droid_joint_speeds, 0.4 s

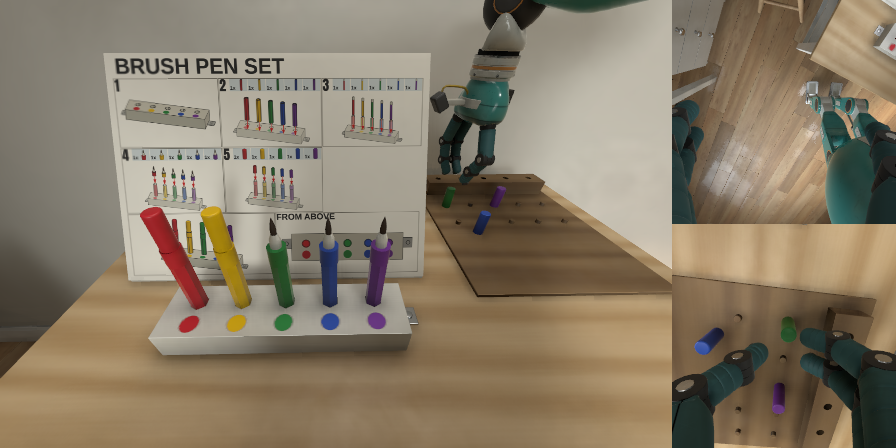R joints 63 74 -64 85 88 -77 37, 481 -414 86, 0 1 -100, 97 -23 0, 25, tips 0 -21 146, 12 21 146, -12 21 147. L joints 6 129 22 108 -47 94 -60, 314 358 418, 0 -1 -100, 1 -100 1, 126, tips 0 75 145, 12 -74 147, -12 -74 147. Torso joints 486. Base. Head -24 37. Camera 188 -35 277, 73 -33 -60, -41 -91 0

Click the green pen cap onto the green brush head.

[0.00, -0.02, 0.00, -0.03, -0.01, 0.01, -0.01, 0.80, 0.000, 0.000, 0.000, 0.000, 0.000, 0.000, 0.000, 0.000, 0.000, -0.01, 0.01, 0.00, -0.01, 0.00, 0.00, -0.01, 0.00, 0.000, 0.000, 0.000, 0.000, 0.000, 0.000, 0.000, 0.000, 0.000, 0.000, 0.000, 0.000, 0.000, 0.00, 0.00]
